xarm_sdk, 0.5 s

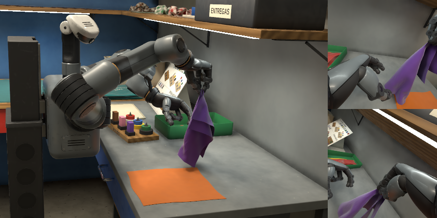R 438 -233 285, 31 15 -94, 85 40 35, 0, tips 14 41 122, 23 46 123, 6 54 122, -14 43 56. L 422 -125 146, 10 -76 -65, -99 -13 0, 60, tips 17 -8 123, 27 -85 125, 6 -85 125, -13 -40 67. Base. Camera -149 -1466 549, 34 91 -24, 94 -34 5
right.set_servo_cartesian([437.6, -233.4, 284.6, 159.6, 0.0, 115.1])
right.set_gripper_position(0)
right.move_thumb(13.9, 40.9, 121.6)
right.move_index(23.4, 45.9, 123.4)
right.move_middle(5.6, 53.9, 121.8)
right.move_ring(-13.6, 43.3, 56.1)
left.set_servo_cartesian([421.5, -124.6, 145.7, -179.7, -49.7, -82.5])
left.set_gripper_position(535)
left.move_thumb(16.7, -8.3, 123.4)
left.move_index(27.0, -85.0, 125.1)
left.move_middle(5.6, -85.2, 124.7)
left.move_ring(-13.1, -40.2, 66.6)
base.move(0.0, 0.0, 0.0)

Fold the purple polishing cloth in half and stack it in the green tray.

right.set_servo_cartesian([437.8, -233.3, 284.6, 159.6, -0.1, 115.2])
right.set_gripper_position(3)
right.move_thumb(20.3, 66.0, 109.3)
right.move_index(22.3, 31.2, 116.1)
right.move_middle(5.6, 45.7, 117.6)
right.move_ring(-13.4, 42.7, 56.4)
left.set_servo_cartesian([431.8, -161.7, 106.5, -180.0, -50.0, -78.4])
left.set_gripper_position(538)
left.move_thumb(16.5, -8.3, 123.4)
left.move_index(27.4, -85.2, 125.1)
left.move_middle(5.6, -85.4, 124.7)
left.move_ring(-13.3, -40.2, 66.2)
base.move(-0.2, 0.0, 0.0)
